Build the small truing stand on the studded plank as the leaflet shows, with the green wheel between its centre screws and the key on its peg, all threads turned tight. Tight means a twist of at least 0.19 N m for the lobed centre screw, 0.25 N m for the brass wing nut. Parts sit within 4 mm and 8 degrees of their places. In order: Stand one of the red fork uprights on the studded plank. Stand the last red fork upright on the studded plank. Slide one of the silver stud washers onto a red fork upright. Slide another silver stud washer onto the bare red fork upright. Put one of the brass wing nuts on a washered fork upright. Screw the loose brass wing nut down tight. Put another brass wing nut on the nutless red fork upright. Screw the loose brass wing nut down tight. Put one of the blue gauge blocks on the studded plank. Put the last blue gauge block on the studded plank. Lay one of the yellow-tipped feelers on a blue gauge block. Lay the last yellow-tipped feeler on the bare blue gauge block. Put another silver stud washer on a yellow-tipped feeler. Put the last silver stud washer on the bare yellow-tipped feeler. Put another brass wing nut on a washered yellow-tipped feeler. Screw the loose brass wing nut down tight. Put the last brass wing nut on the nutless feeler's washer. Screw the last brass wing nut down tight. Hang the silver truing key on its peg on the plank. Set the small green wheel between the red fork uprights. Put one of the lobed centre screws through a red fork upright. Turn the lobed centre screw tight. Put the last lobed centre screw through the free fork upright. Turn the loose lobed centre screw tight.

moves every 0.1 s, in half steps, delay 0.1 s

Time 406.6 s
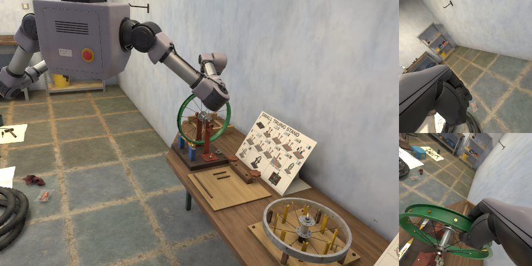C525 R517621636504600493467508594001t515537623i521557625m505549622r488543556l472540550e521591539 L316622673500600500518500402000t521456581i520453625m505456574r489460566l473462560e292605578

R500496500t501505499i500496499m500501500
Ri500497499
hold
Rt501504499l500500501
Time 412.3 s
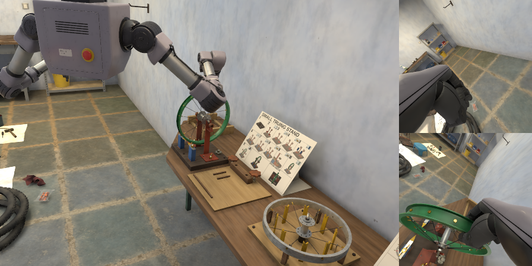C525 R517620636506599489467512594005t515536624i521558626m505553624r488542558l472539553e519594543 L316622673500600500518500402000t521456581i520453625m505456574r489460566l473462560e292605578

Rt501504499
Rr500499501l500500501
Rt501505499i500495499
hold
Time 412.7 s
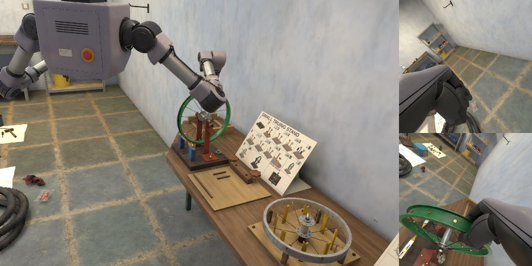C525 R517620636506599488467513594005t515535624i521558626m505553624r488542558l472539553e519594543 L316622673500600500518500402000t521456581i520453625m505456574r489460566l473462560e292605578

hold
R498498501t500504499
Ri500496499
R500500500t501503499m500501500r500500501l500500501
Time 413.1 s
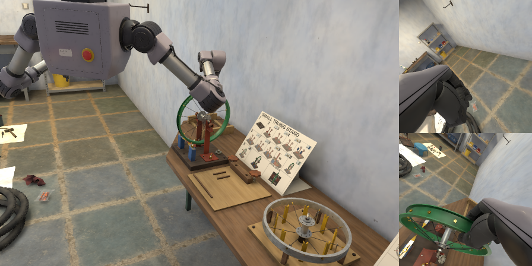C525 R517620637505599488467513594006t515535624i521559626m505553624r488542558l472539553e518594544 L316622673500600500518500402000t521456581i520453625m505456574r489460566l473462560e292605578

R501504502r500500502
R501506502t501502500l500499502
R501506502t500504499r500499502
R500506500t500505499i500495498r500500501
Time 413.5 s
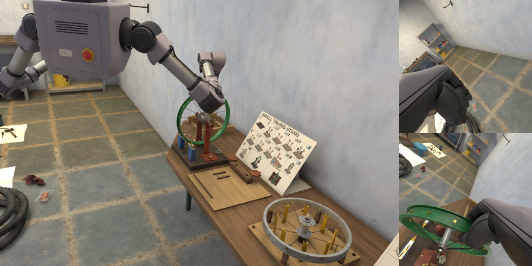C525 R517622637506599488467513594008t515534625i521559626m505554624r488541560l473539555e518595544 L316622673500600500518500402000t521456581i520453625m505456574r489460566l473462560e292605578

R500506500l500500499
Ri500496499r500500499
Rt501505499
Ri500496499m500499500r500500499
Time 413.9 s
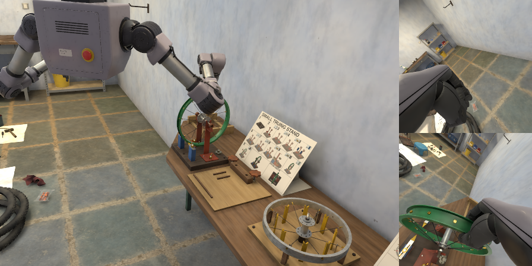C525 R517623636506599488467513594007t514535624i521559626m505554624r488541560l473539554e517596543 L316622673500600500518500402000t521456581i520453625m505456574r489460566l473462560e292605578

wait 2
Rt501504499i500496499
Rt501503499m500501500r500500501l500500501
Ri500497499
Rt501502499r500499502l500500502
R501500502t501504499i500496499
R501502502t501506499i500495499m500499500
R500504500t501509498i500494498m500498499r500501498l500500498
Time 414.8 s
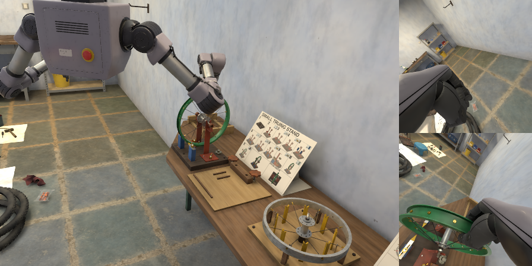C525 R517623637506599488467513594008t515534624i521559626m505554624r489541561l473539556e517596543 L316622673500600500518500402000t521456581i520453625m505456574r489460566l473462560e292605578

R502508499t501506498i500495498r500500498
Rt500501500i500499500m500501500r500500499l500500499
Rt500498501i500502501r500499501l500500502
R499504498t500497501m500502501r500500502l500500502
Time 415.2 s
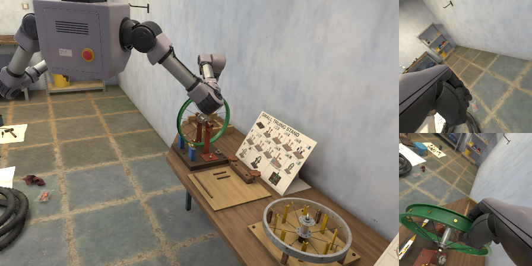C525 R517624637506599488467513594004t515536624i521558625m505553624r489541560l473539554e516597543 L316622674500600500518500402000t521456581i520453625m505456574r489460566l473462560e292605578

Rt500498500i500502500m500502501
Rm500502500
Rt500497500i500503500m500504500
Rt500494499i501507499m500509500r500500502l500500501
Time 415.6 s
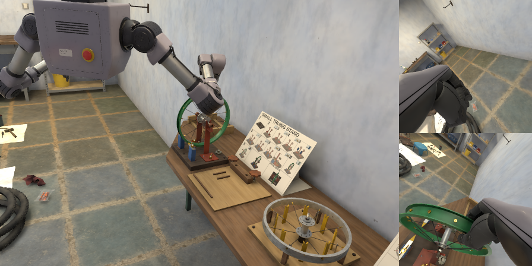C525 R517624637506599489467513594011t515533625i522561626m505556624r489541561l473539556e516597543 L316622674500600500518500402000t521456581i520453625m505456574r489460566l473462560e292605578

Rt500491500i501509500m500512501r500500503l500499502
Rt500489500i501510500m500513501r500499504l500499503
Rt500488500i501510500m500513501r500500504
Rt500492500m500509500r500500504
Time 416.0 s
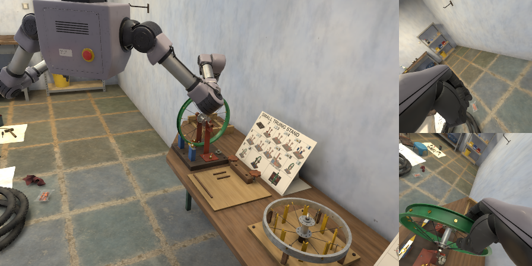C525 R517624637506599489467513594037t515521624i523573626m505572625r489540565l473538559e516597543 L316622674500600500518500402000t521456581i520453625m505456574r489460566l473462560e292605578

Rt500496500
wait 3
R499502498
R499492498
R497476499
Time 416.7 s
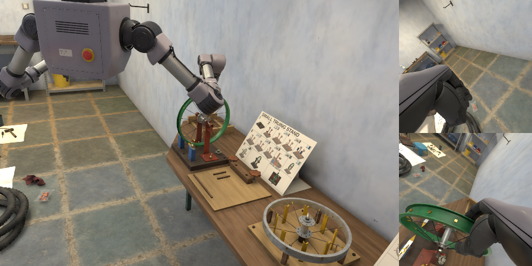C525 R517624637506599488467513594045t515517624i523576626m505577625r489540567l473538559e517596543 L316622674500600500518500402000t521456581i520453625m505456574r489460566l473462560e292605578

R500442500r500500499
R500418500
R502438499
R500474500500500500500r500500499
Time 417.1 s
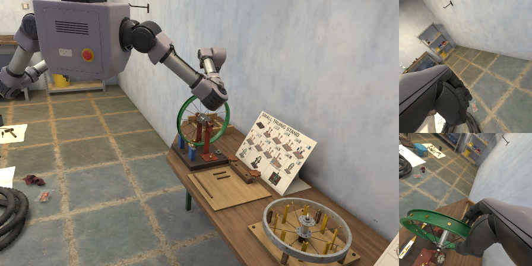C525 R517612637506599488467513594045t515517624i523576626m505577625r489540567l473538559e523588544 L316622674500600500518500402000t521456581i520453625m505456574r489460566l473462560e292605578

hold
hold
hold
hold
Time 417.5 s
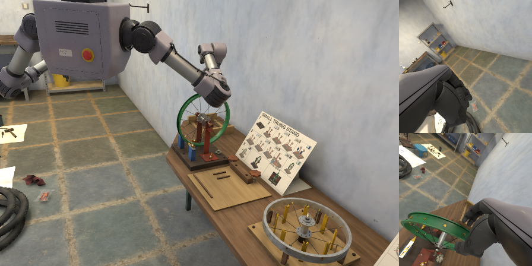C525 R517610637506599488467513594045t515517624i523576626m505577625r489540566l473538559e523588544 L316622673500600500518500402000t521456581i520453625m505456574r489460566l473462560e292605578

hold
hold
R500502500
hold
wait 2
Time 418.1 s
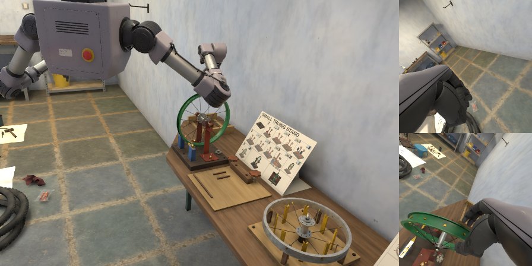C525 R517611637506599488467513594045t515517624i523576626m505577625r489540566l473538559e523588544 L316622673500600500518500402000t521456581i520453625m505456574r489460566l473462560e292605578

R508490494t500497500i500504500m500503500
R517480488t500494500i501507500m500507500
R524474485t500490500i501510500m500510500
R520478486t500489500i501510500m500511500
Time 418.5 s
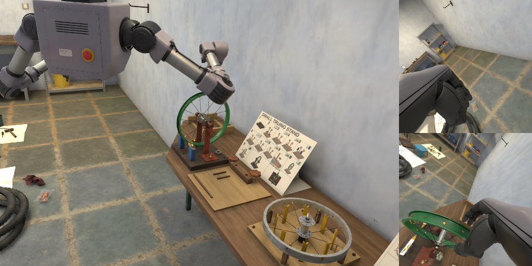C525 R520608635506599488467513594057t515511625i524583626m505583625r489540566l473538559e528580541 L316622673500600500518500402000t521456581i520453625m505456574r489460566l473462560e291605578

R514486492
hold
Rm500501500
hold
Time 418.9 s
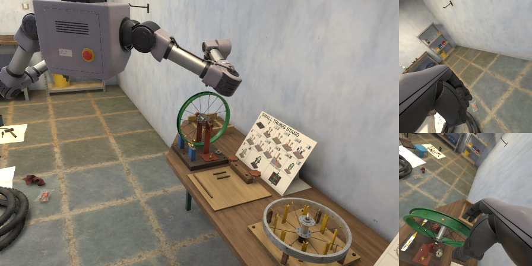C525 R521606634506599488467513594071t515504625i524590626m505590625r489540566l473538559e531574538 L316622673500600500518500402000t521456581i520453625m505456574r489460566l473462560e292605578

B501500499
B504502492
B509504478
B515507462
B521509447
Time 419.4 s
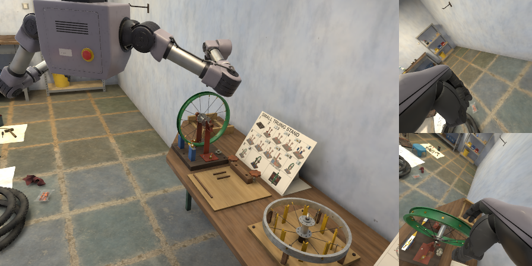C525 R524606631505599488471513595072t515503624i524590626m505590625r489540566l473538559e530574534 L320622679500600500514500401000t521456581i520453625m505456574r489460566l473462560e293605587

B527510435
B530511427
B531512424
B530512425
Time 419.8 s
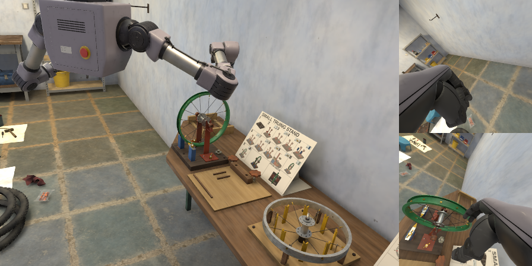C525 R535606620503599488486513598072t515503624i524590626m505590625r489540566l473538559e526574524 L341622699500600500499500400000t521456581i520453625m505456574r489460566l473462560e299605610

B528511431
B524509440
B520507452
B513505469
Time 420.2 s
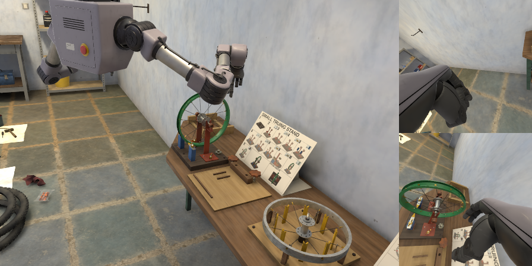C525 R546606602501599487508513599072t515503624i524590626m505590625r489540566l473538559e516574509 L374622721500600500477500403000t521456581i520453625m505456574r489460566l473462560e315605645

B506503485
hold
hold
hold
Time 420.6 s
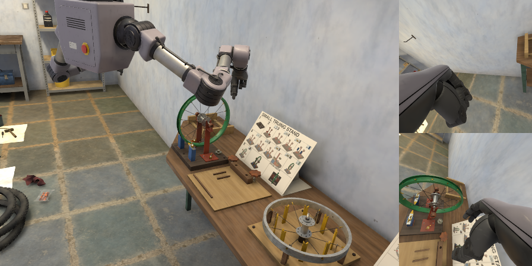C525 R547606599500599487512513598072t515503624i524590626m505590625r489540566l473538559e515574508 L380622724500600500473500404000t521456581i520453625m505456574r489460566l473462560e317605649

hold
hold
R504530505502506499500
R509562509503514501500
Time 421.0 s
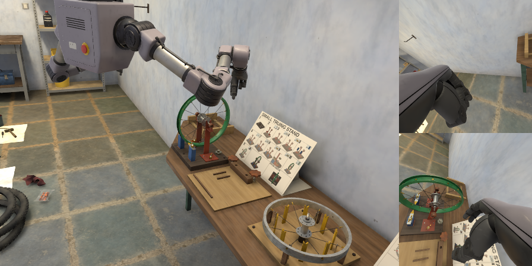C525 R547606598500599487511513598072t515503624i524590626m505590625r489540566l473538559e515574508 L380622724500600500473500404000t521456581i520453625m505456574r489460566l473462560e317605649

R508592514504520500500
R512606517504522500500
R515616518504524498500
R513614518505524498500
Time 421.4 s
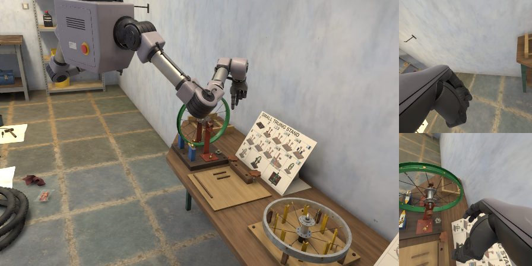C525 R550622601498599490523510597072t515503624i524590626m505590625r489540566l473538559e506591514 L380622724500600500473500404000t521456581i520453625m505456574r489460566l473462560e317605649

R513612518505524498500
R514614516505524498500
R515614518503524497500
R515616518503524497500
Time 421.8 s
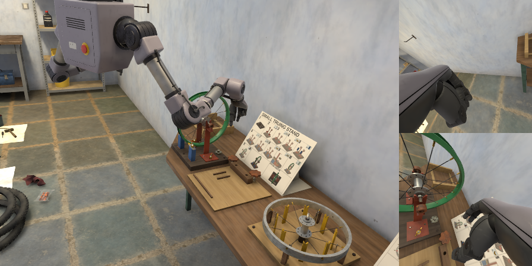C525 R552645605497600494539507592072t515503624i524590626m505590625r489540566l473538559e493607525 L380622724500600500473500404000t521456581i520453625m505456574r489460566l473462560e317605649

R515614518505524496500
R515614518505526496500
R515616518505526496500
R513610518505524496500
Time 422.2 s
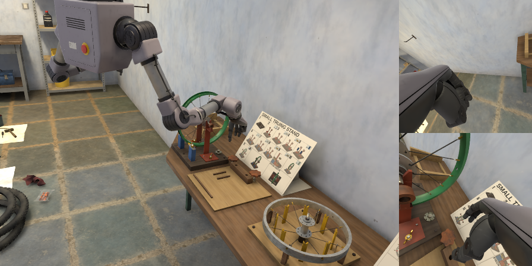C525 R555669608497600497555504584072t515503624i524590626m505590625r489540566l473538559e483615537 L380622724500600500473500404000t521456581i520453625m505456574r489460566l473462560e317605649

R513598514504520494500
R509580511504518494500
R506546508
R503518503
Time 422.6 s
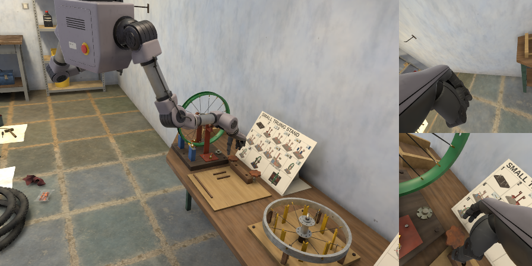C525 R557690612499600500567500574072t515503624i524590626m505590625r489540566l473538559e479618549 L380622724500600500473500404000t521456581i520453625m505456574r489460566l473462560e317605649

hold
hold
hold
hold
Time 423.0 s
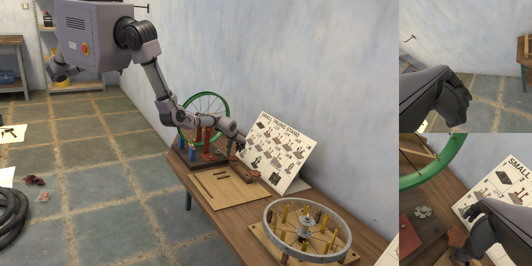C525 R558691612500600500567500574072t515503624i524590626m505590625r489540566l473538559e479618550 L380622724500600500473500404000t521456581i520453625m505456574r489460566l473462560e317605649

R502498499
hold
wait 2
R502520499500502500500
R504540498
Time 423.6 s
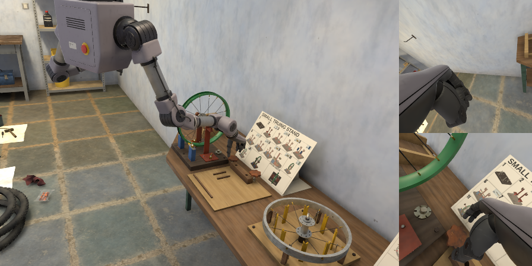C525 R558691612500600500567500574072t515503624i524590626m505590625r489540566l473538559e479617550 L380622724500600500473500404000t521456581i520453625m505456574r489460566l473462560e317605649

R502544499
R502532499
R502518499
R500510500
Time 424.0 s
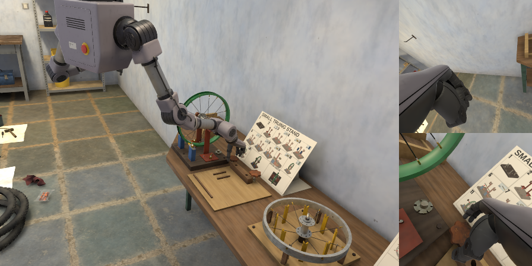C525 R559699612500600500568500573072t515503624i524590626m505590625r489540566l473538559e481617554 L380622724500600500473500404000t521456581i520453625m505456574r489460566l473462560e317605649

hold
R500502500
hold
Rt500503500i500497500m500496500
Rt500505500i500496500m500495500
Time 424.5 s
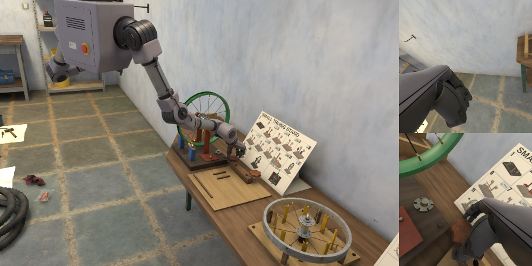C525 R559700612500600500568500573072t515503624i524590626m505590625r489540566l473538559e481617555 L380622724500600500473500404000t521456581i520453625m505456574r489460566l473462560e317605649

Ri500496500m500495500
Rt500504500i500496500m500495500
Rt500504500i500496500m500495500
Rt500504500i500496500m500495500
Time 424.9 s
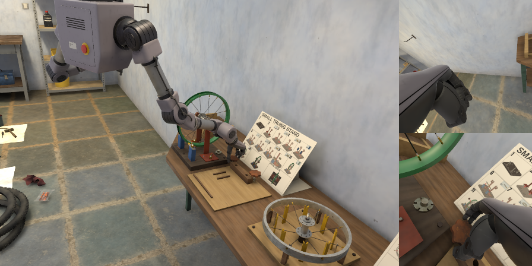C525 R559700612500600500568500573061t515508624i524585626m505584625r489540566l473538559e481617555 L380622724500600500473500404000t521456581i520453625m505456574r489460566l473462560e317605649

Rt500504500i500496500m500495500
Rt500499500i500495500m500495500
Ri500495500m500501500
Rt501507500i500498500m500497500
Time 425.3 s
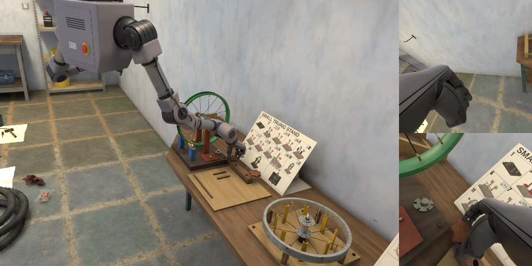C525 R559700612500600500568500573056t515509624i523580626m505579626r489540566l473538559e481617555 L380622724500600500473500404000t521456581i520453625m505456574r489460566l473462560e317605649

Rt502522498i500493499m500492498r500500498l500500498
Rt503534493i499487498m500485496r500500497
R500496500t502536492i499484497m500483495r500500497l500500497
R500488500t502536491i499481497m500481495r500500497
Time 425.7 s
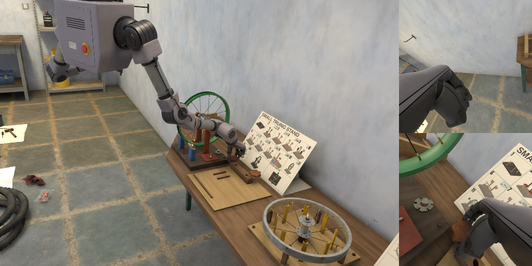C525 R559700612500600500568500573053t515512625i523580626m505579625r489540564l473538558e481617555 L380622724500600500473500404000t521456581i520453625m505456574r489460566l473462560e317605649

R501472502r500500497l500500498
R503450501r500500497l500500498
R502434499t504535491r500500497l500500498
R502432499
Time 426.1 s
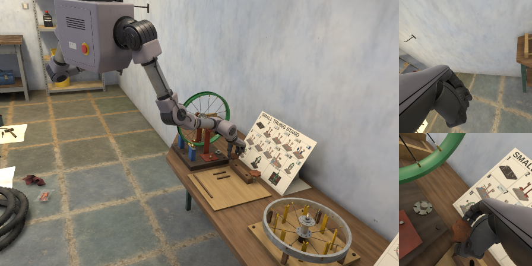C525 R558694612500600500568500573052t514513624i523580626m505579625r489540561l473538555e480617552 L380622724500600500473500404000t521456581i520453625m505456574r489460566l473462560e317605649

R500446500r500501497l500501498
R501472502
hold
Rr500501499l500501499
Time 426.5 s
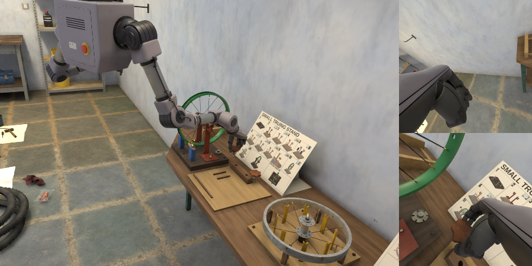C525 R559684612500600500568500573052t514513624i523580626m505579625r488541557l473538552e479618546 L380622724500600500473500404000t521456581i520453625m505456574r489460566l473462560e317605649

hold
R497492497503506512500
R488480492511518528500t504535491r500501499l500501499
R484472490517526541500
